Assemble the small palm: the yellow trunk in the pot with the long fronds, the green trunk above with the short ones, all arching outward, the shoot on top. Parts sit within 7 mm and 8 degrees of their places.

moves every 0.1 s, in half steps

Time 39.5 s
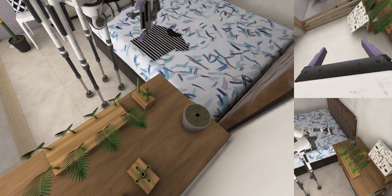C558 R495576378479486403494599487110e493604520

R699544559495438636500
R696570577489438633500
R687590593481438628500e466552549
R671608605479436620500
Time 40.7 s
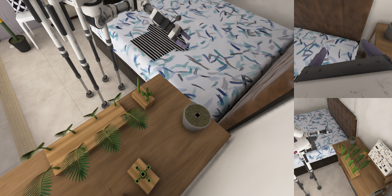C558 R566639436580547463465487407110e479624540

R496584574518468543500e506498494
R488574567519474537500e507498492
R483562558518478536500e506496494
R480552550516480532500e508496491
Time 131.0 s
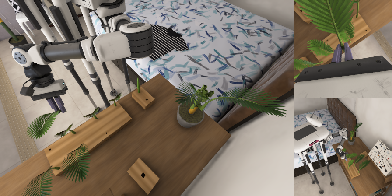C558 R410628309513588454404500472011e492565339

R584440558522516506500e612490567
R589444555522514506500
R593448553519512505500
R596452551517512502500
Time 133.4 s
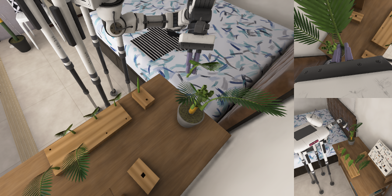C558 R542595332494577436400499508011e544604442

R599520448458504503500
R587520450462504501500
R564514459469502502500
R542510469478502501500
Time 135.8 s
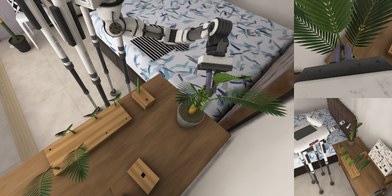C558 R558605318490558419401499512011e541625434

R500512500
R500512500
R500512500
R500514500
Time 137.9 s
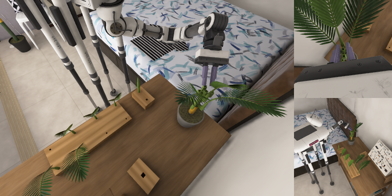C558 R557605327492560421400499509019e539627440

R431508528521488500500
R408516529528484500500
R392522529532482500500
R386524526533480502500e516442504
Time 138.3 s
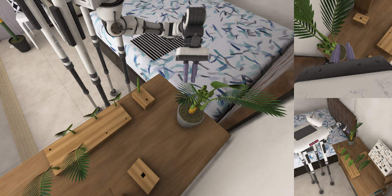C558 R538608333501574433400499497019e540621444

R386524522532478503500
R385524517530478504500
R384526511528478505500
R385528504526478506500
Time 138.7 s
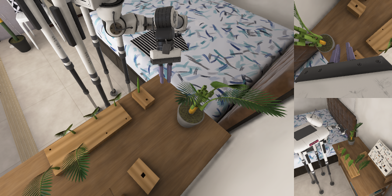C558 R516613336509586449402499481019e544608439

R385528497522478506500
R384528490519476505500e520432394
R385530488515476505500e508432380
R387528484512476505500e498424376
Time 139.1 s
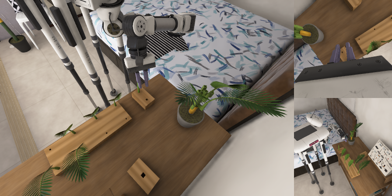C558 R493618334514591462406500466019e548594419

R388528481509478504500e485408377
R387530480506478503500e471412369
R385530480505478504500e459436360
R386530482502478503500
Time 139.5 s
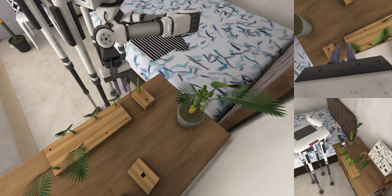C558 R470624331517593468413500452019e543578392

R387532484501478502500
R387532484500478500500
R389532483497478499500
R389534483496478498500
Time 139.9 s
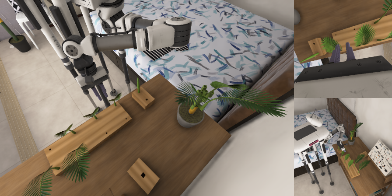C558 R450630328522593470420500440019e527572363

R391538482496478498500
R393542478495478496500
R397546476492476493500e369508409
R399550473491476492500e363512422
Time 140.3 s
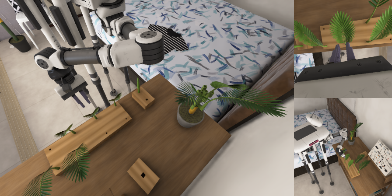C558 R426640323531590470432500427019e501572341

R405556467490474490500e358510436
R409560462490472487500e352500451
R416564458488472484500e354512462
R423568454487472482500e355530472
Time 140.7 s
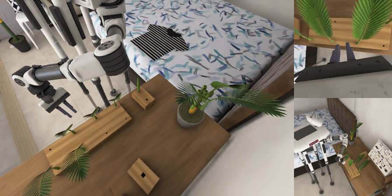C558 R408652315546584471448500415019e472574330

R433572451489472481500e358532485
R441572449488470479500e364540495
R455560457492476482500e394548501
R470546469495484487500e430546503
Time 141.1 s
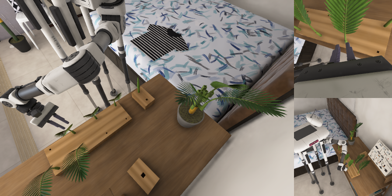C558 R397665306562575476464500407019e446583328

R486524480496492493500
hold
hold
R500500500501500502500
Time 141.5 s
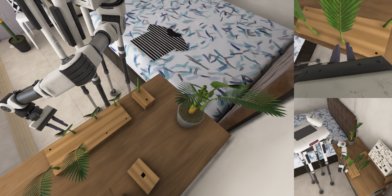C558 R396667305564573476467499406019e441586329

hold
hold
R508508498
R516518496
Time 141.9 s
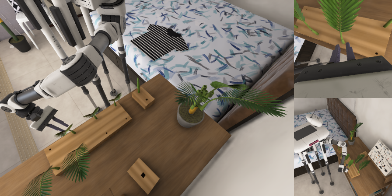C558 R397668304564573477467499406019e441586329

R527532491
R532538488502500499500
R531536489
R523526492
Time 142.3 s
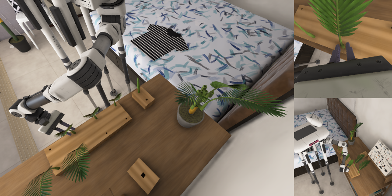C558 R403675302564573477467500406019e445590328

R511514496
R504504500
R500500500
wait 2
R500500500500500500481
hold
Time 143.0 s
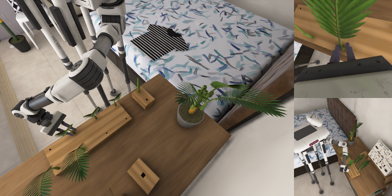C558 R404676302564573477467500406019e446591328

hold
hold
hold
hold
R499492498e498488501
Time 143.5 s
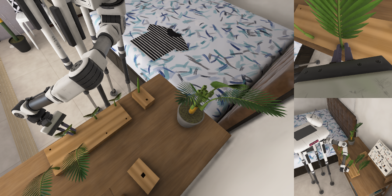C558 R404676302564573478467500406011e446591328

R499476498
R502456499
R502444499498502501500
R508436502498508501500e523450503
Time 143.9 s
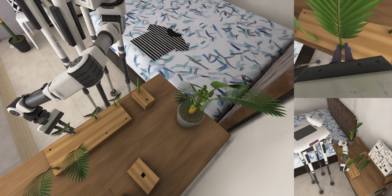C558 R404670302564573477467500406011e448586328

R520430507502518503500e542438506
R532420512504528507500e566424511
R542412513505534509500e586418518
R546406515505538509500e594414527
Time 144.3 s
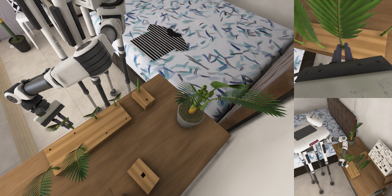C558 R410653304556576468451499413011e460571330

R548408519507540508500e600424535
R550410520507540508500e611452538
R555412519507540505500e619470543
R559414522507540505500e625492546
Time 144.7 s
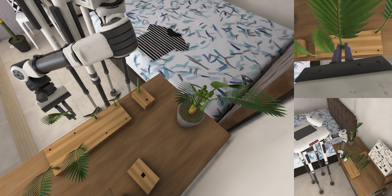C558 R420635308541581458428500430011e482560338

R561414523507540505500e625490557
R565418525505540504500e622492568
R569422525505540504500e624516572
R576428528505540501500e624532579
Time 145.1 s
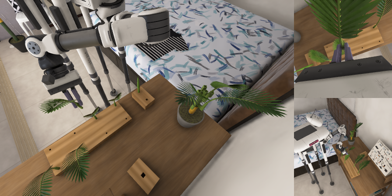C558 R432618313526583451412500453011e508559351

R583430528505540501500
R587436531504540500500e615528612
R590442532503540501500e605530627
R595448533503540501500e596546632
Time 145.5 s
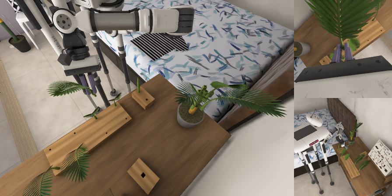C558 R450605319511585449402501480011e530566372

R600454533503540501500
R601460532500540500500
R604468533499540498500
R604472533499540498500
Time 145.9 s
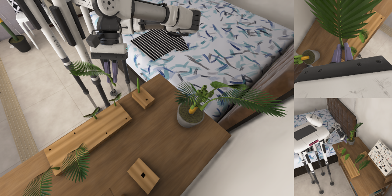C558 R470596325496585448400500507011e545582397

R606474532500542500500
R607480531500542500500
R608484528497542499500e503570574
R609490525497542499500e500542581
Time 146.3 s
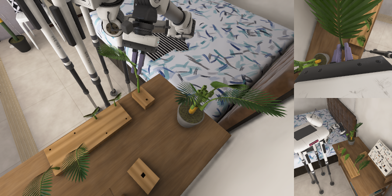C558 R491592331481585451407500536011e548600414

R609492521496542500500e497530566
R610498515494540501500e495518560
R608504507494540501500e496514541
R609508502493540504500e497494532
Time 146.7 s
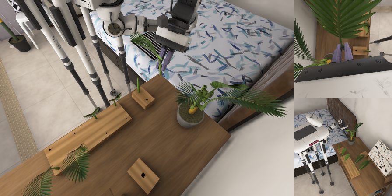C558 R511592335469583455418500558011e547604426

R608512496491542505500e499484519
R610516490492540507500e501476506
R608520484491538508500e504468486
R604524477492538509500e505462469
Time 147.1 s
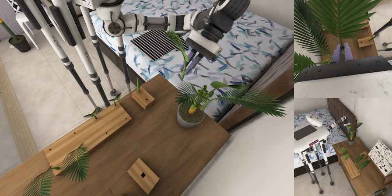C558 R533594334452580462438500578011e547600428

R600528473490536510500e506458455
R584524473492530509500e505464444
R562516479494522506500
R533512486497514502500
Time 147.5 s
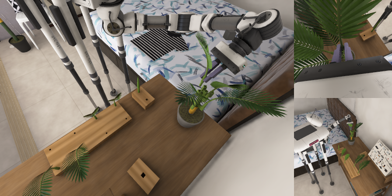C558 R552599328438573471459501591011e548594418

R514508492
hold
hold
hold
